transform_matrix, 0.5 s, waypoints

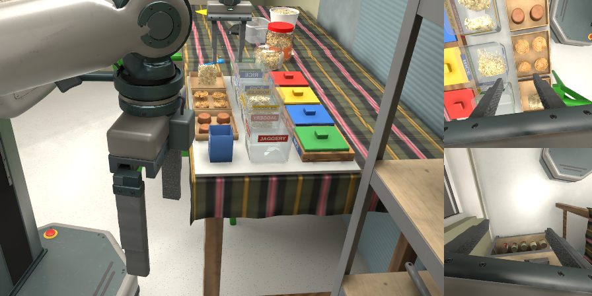R 547 -441 245, 0 0 -100, 0 100 0, 128. L 501 424 160, 1 -1 -100, -96 -27 0, 67. Base. Camera 682 -825 607, -12 84 -52, 98 17 4
right matrix: -1.000 0.000 -0.002 0.547 0.000 1.000 0.002 -0.441 0.002 0.002 -1.000 0.245; gripper: 0.128
left matrix: 0.268 -0.963 0.007 0.501 -0.963 -0.268 -0.006 0.424 0.008 -0.005 -1.000 0.160; gripper: 0.067
base: 0.000 0.000 0.000

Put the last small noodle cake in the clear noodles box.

right matrix: -1.000 0.000 -0.002 0.547 0.000 1.000 0.001 -0.441 0.002 0.001 -1.000 0.246
left matrix: 0.268 -0.963 0.002 0.420 -0.963 -0.268 -0.002 0.526 0.002 -0.001 -1.000 0.116
